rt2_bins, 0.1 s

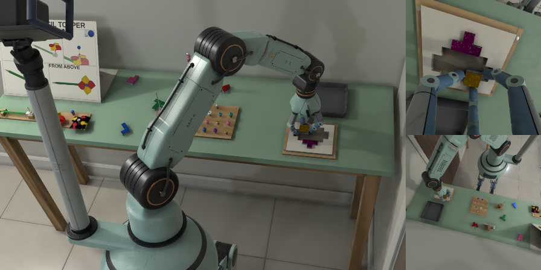R 402 -352 27, -2 1 -100, 26 97 1, 39, tips 0 -28 146, 25 14 147, -22 13 146. Base. Camera -732 -447 1239, 63 25 -73, 24 -96 -12

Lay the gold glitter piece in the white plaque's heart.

0 128 128 128 128 128 128 176 128 128 128 128 128 128 127 128 128 128 128 128
